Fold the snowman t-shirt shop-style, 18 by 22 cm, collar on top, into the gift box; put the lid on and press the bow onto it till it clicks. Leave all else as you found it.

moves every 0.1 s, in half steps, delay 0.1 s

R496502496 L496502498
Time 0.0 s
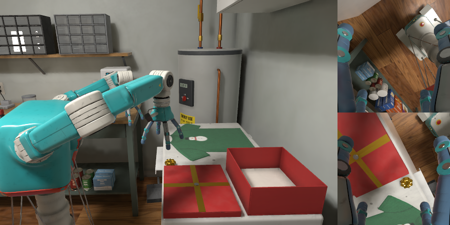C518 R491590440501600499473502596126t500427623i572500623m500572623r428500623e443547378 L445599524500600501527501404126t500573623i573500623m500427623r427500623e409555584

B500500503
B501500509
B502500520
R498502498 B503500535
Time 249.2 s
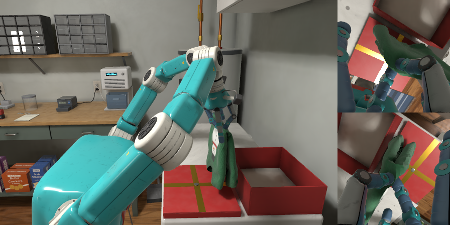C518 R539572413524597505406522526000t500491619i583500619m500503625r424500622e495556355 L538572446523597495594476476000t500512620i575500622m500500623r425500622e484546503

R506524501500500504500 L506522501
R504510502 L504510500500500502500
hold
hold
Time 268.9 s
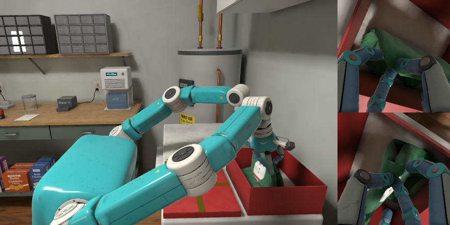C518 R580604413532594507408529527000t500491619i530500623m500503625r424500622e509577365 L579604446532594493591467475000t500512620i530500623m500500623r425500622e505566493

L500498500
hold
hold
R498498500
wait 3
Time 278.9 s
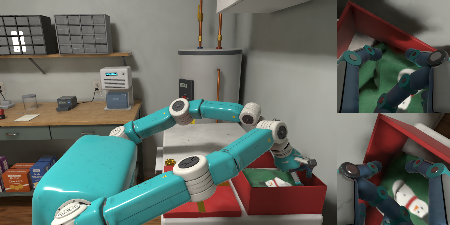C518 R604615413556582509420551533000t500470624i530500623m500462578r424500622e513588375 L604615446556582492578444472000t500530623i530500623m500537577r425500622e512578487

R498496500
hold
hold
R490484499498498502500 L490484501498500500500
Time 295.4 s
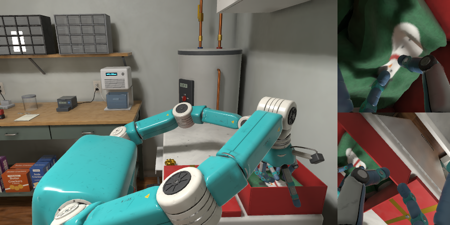C518 R572596385524595521403524502020t500483623i596500608m500517623r407500611e505574335 L592628430530583454593464496020t500517623i597500608m500483623r404500608e515585495

L496496482
L496496484
L497496488
Li499500501
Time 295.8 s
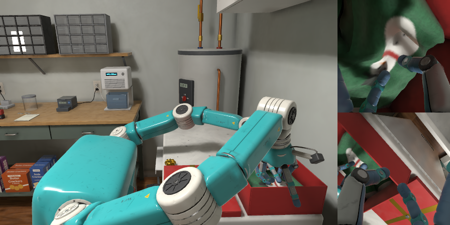C518 R572596385524595521403524502020t500483623i596500608m500517623r407500611e505574335 L591628427530583454593464496020t500517623i597500608m500483623r404500608e515585492

L496494504
L498492514
L495486525502498502500
L491482531503496508500
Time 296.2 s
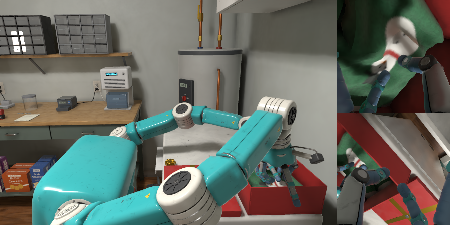C518 R572596385524595521403524502020t500483623i596500608m500517623r407500611e505574335 L591627429530584455594465496020t500517623i596500609m500483623r404500608e515584494

L485480532503494514500
L481484526506492515500
L472490519506490517500
L467496512504488520500
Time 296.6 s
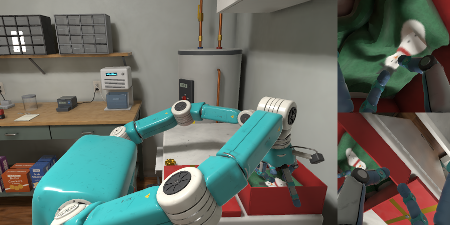C518 R572596385524595521403524502020t500483623i596500608m500517623r407500611e505574335 L587624435523588459597475501020t500517623i596500609m500483623r404500608e513581496

L465502508504488522500
L464506504504488520500
L468510501502492514500
L476514501501496510500
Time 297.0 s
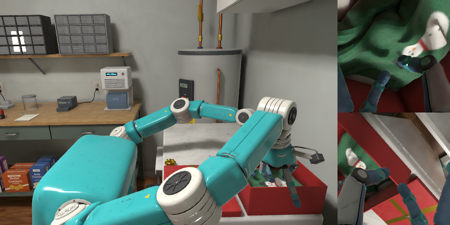C518 R572596385524595521403524502020t500483623i596500608m500517623r407500611e505574335 L579626436514592463599489509020t500517623i596500609m500483623r404500608e513579498

L484514502
L490512499500500504500
L494506501
hold
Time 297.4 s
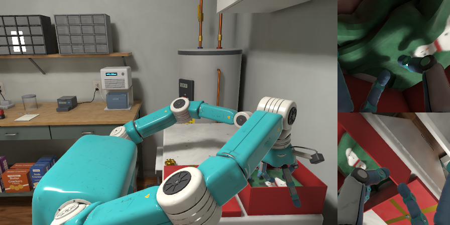C518 R572596385524595521403524502020t500483623i596500608m500517623r407500611e505574335 L577629436511592463599492509020t500517623i596500609m500483623r404500608e513580499

hold
hold
L500496496
L499496490498500500500
L497496486
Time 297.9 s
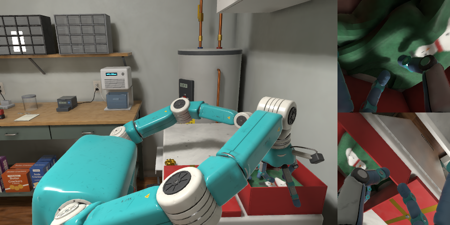C518 R572596385524595521403524502020t500483623i596500608m500517623r407500611e505574335 L577629435511592463599492509020t500517623i596500609m500483623r404500608e513580498

L498496484498500500500
L498494482498500498500
L498496484496500498500
L498494484
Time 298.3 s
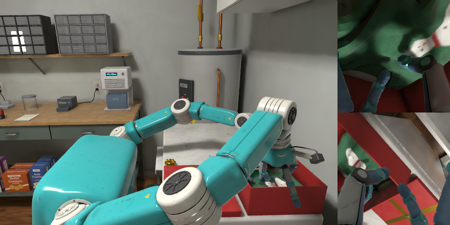C518 R572596385524595521403524502020t500483623i596500608m500517623r407500611e505574335 L577629432511591461599492510020t500517623i596500609m500483623r404500608e513581497

L498496482498500500500
L498496480498500500500
L498494484498500500500
L498494486498500500500
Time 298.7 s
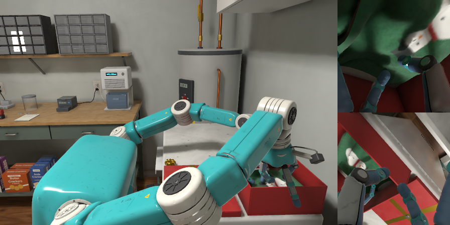C518 R572596385524595521403524502020t500483623i596500608m500517623r407500611e505574335 L577629428511591459599493510020t500517623i596500609m500483623r404500608e514581494

L498494486498500500500
L499496488498500500500
L499496494
L498490504
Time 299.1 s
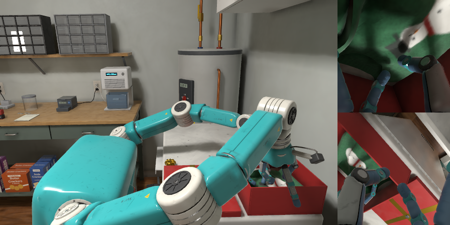C518 R572596385524595521403524502020t500483623i596500608m500517623r407500611e505574335 L577628426510590458599493510020t500517623i596500609m500483623r404500608e514582492

L500484516
L502472522
L503462524
L502456522500500498500
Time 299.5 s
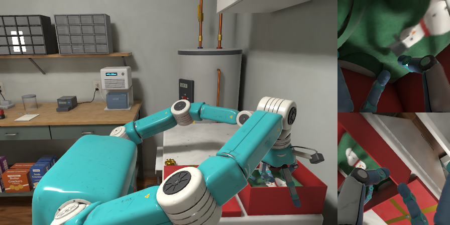C518 R572596385524595521403524502020t500483623i596500608m500517623r407500611e505574335 L578623430510590458599493510020t500517623i596500609m500483623r404500608e513580494

L502452520
L502448516502502498500
L502446514504502496500
L501444512504502496500
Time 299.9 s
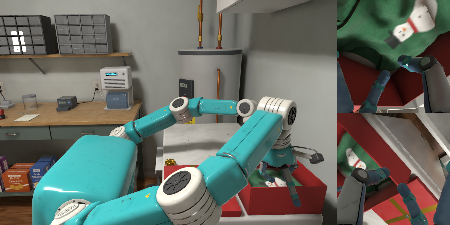C518 R572596385524595521403524502020t500483623i596500608m500517623r407500611e505574335 L579613433512590459599491509020t500517623i596500609m500483623r404500608e511577493

L501444512
L499456512502502498500
L500466514504502496500
L498476518506502495500
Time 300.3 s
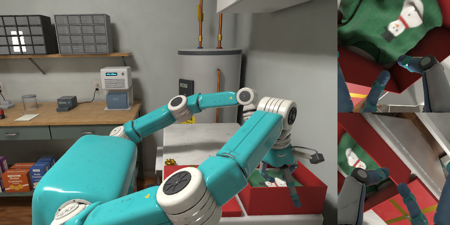C518 R572596385524595521403524502020t500483623i596500608m500517623r407500611e505574335 L580603436514591461599488507020t500517623i596500609m500483623r404500608e510574490

L498486520506500497500
L497490526506500497500
L497492530506500497500
L496492535506500495500
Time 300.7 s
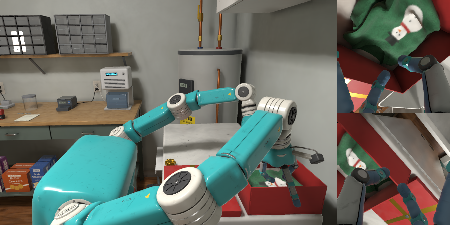C518 R572596385524595521403524502020t500483623i596500608m500517623r407500611e505574335 L579602442515592465599486506020t500517623i596500609m500483623r404500608e509572493

L496494537506500497500
L497492543506500497500e491484527
L497494545506500497500
L495494547508500495500
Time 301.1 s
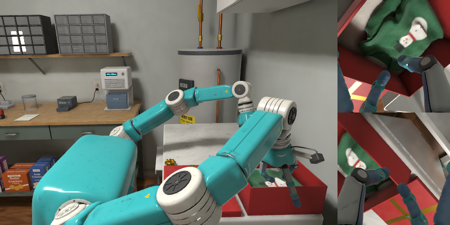C518 R572596385524595521403524502020t500483623i596500608m500517623r407500611e505574335 L579601451518593469598483506020t500517623i596500609m500483623r404500608e507569500

L493494551508502497500
L494494555506502497500
L494496557506500497500
L494496555506500497500
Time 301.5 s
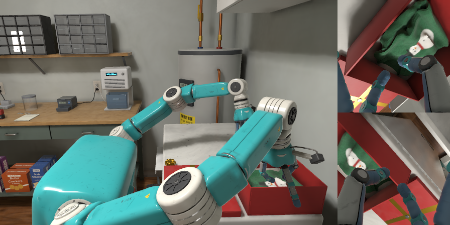C518 R572596385524595521403524502020t500483623i596500608m500517623r407500611e505574335 L578600463520594473598481504020t500517623i596500609m500483623r404500608e504567508

L493496549506500497500
L494496539
L495496529502500498500
L498496516
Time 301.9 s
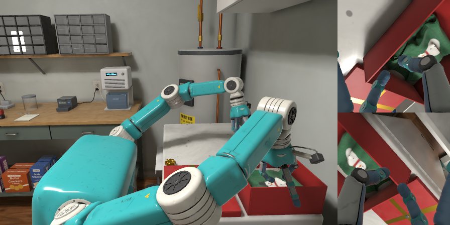C518 R572596385524595521403524502020t500483623i596500608m500517623r407500611e505574335 L577600471521595476598479503020t500517623i596500609m500483623r404500608e502567515

L499496506
hold
hold
L503494488
L509492473498502498500
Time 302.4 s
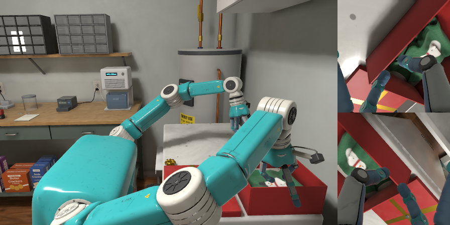C518 R572596385524595521403524502020t500483623i596500608m500517623r407500611e505574335 L578600472521595476598479503020t500517623i596500609m500483623r404500608e502567514

L514492460494504497500
L517492456491504495500
L517494454491504495500
L517494452493506495500
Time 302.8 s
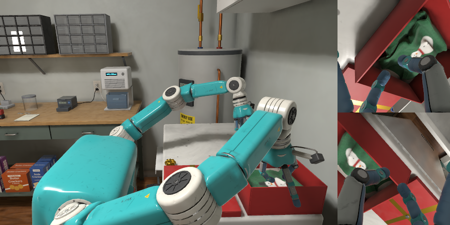C518 R572596385524595521403524502020t500483623i596500608m500517623r407500611e505574335 L581599463523593471597477502020t500517623i596500609m500483623r404500608e506569507

L515494452493506495500
L513496452491504495500
L511498453491504495500
L509500455491504495500
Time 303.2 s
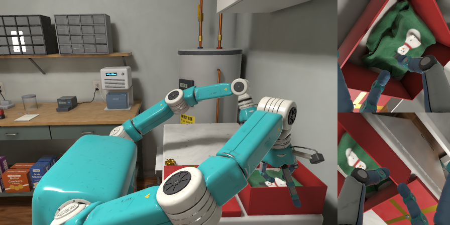C518 R572596385524595521403524502020t500483623i596500608m500517623r407500611e505574335 L585599453525590465596473500020t500517623i596500609m500483623r404500608e508571499

L509508453493504493500
L509518451493504493500
L507526453493504495500
L506532459493504495500
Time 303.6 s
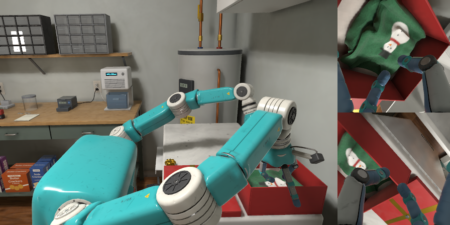C518 R572596385524595521403524502020t500483623i596500608m500517623r407500611e505574335 L587602442527587459595469498020t500517623i596500609m500483623r404500608e510574496

L503534474494504497500
L500536486496504500500
L501544492496502502500
L501548494496502504500e507518507
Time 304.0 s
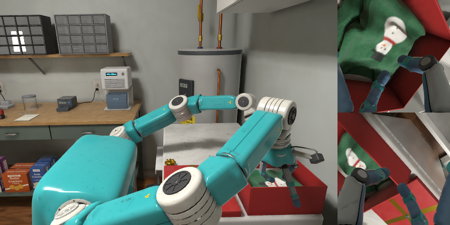C518 R572596385524595521403524502020t500483623i596500608m500517623r407500611e505574335 L588610437527585455595468496020t500517623i596500609m500483623r404500608e512578497

L500550498498502504500
L500550498498502504500
L500546498
L500540498
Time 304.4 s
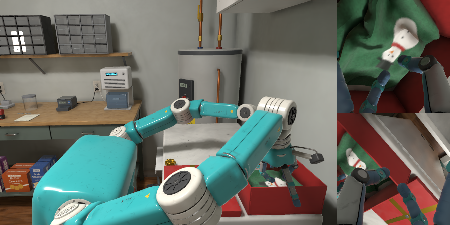C518 R572596385524595521403524502020t500483623i596500608m500517623r407500611e505574335 L588622436524585453596471496020t500517623i596500609m500483623r404500608e514582499

L498528498
L498520500
L498508500
hold
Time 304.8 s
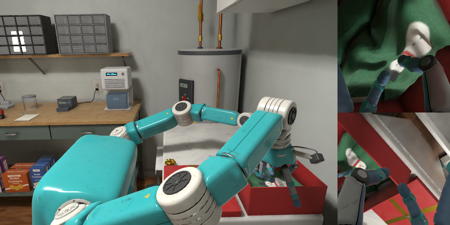C518 R572596385524595521403524502020t500483623i596500608m500517623r407500611e505574335 L588629436524585453596471496020t500517623i596500609m500483623r404500608e514584500

L498496500
hold
L498498500
L498500500
L498502500
L498502500
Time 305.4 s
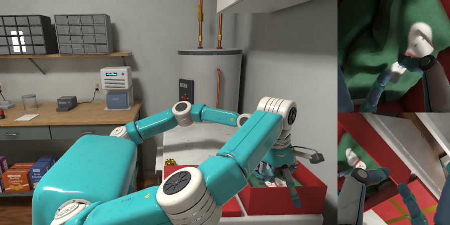C518 R572596385524595521403524502020t500483623i596500608m500517623r407500611e505574335 L588629436524585453596471496020t500517623i596500609m500483623r404500608e515584500

hold
hold
hold
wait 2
L498496496i501500499
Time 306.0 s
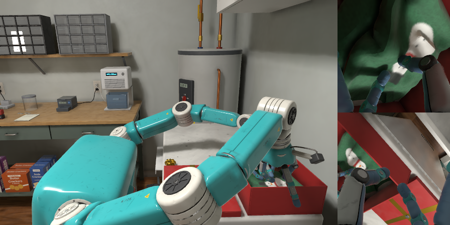C518 R572596385524595521403524502020t500483623i596500608m500517623r407500611e505574335 L588629436524585454596471496020t500517623i596500609m500483623r404500608e515584500

L499496494
L499494490
L498494486
L498496484i499500501
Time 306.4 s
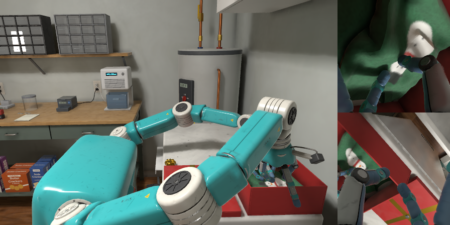C518 R572596385524595521403524502020t500483623i596500608m500517623r407500611e505574335 L588629434524585454596471496020t500517623i597500607m500483623r404500608e515585498

L498496484
L498496486
L498496486
L498496484
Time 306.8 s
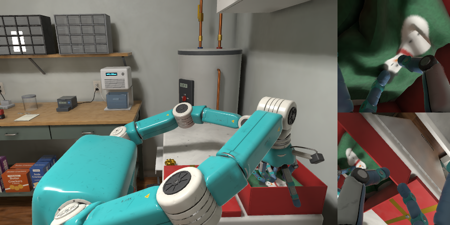C518 R572596385524595521403524502020t500483623i596500608m500517623r407500611e505574335 L589629431524585453596471496020t500517623i597500608m500483623r404500608e515585495

L498496484
L498496484
L498496486
L497496486
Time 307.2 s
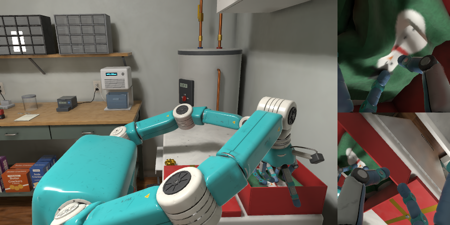C518 R572596385524595521403524502020t500483623i596500608m500517623r407500611e505574335 L589629427524585453596471496020t500517623i597500608m500483623r404500608e515586492

L497496488i499500501
L499496490
hold
L498498496i498500502
